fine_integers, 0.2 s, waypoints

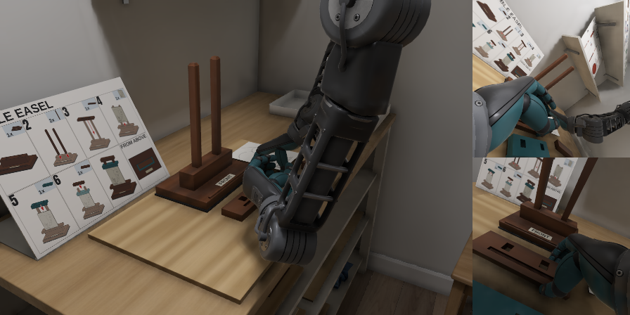R 164 38 30, 1 24 -97, 100 -2 1, 50, tips 16 13 124, 21 78 125, 4 78 125, -13 78 122. L 61 204 172, -1 -100 0, -100 1 -9, 20, tips 15 -29 124, 21 -64 125, 4 -65 126, -12 -64 122. Base. Camera -228 899 531, 44 -79 -42, -87 -49 1
16397,3759,2973,-21109,-20784,-2686,4963,1566,1290,12444,2067,7755,12534,358,7750,12518,-1254,7766,12154,6106,20374,17235,11579,-12788,12711,2044,1500,-2922,12426,2129,-6448,12528,373,-6485,12550,-1210,-6442,12160,0,0,0

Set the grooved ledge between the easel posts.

16397,3759,3973,-21162,-20799,-2634,3525,1859,5663,11030,2000,5151,11828,475,6056,12089,-1251,7069,12055,6177,20331,17243,11535,-12710,12585,1963,1514,-2911,12427,2126,-6393,12588,369,-6395,12522,-1212,-6436,12162,10,-20,2
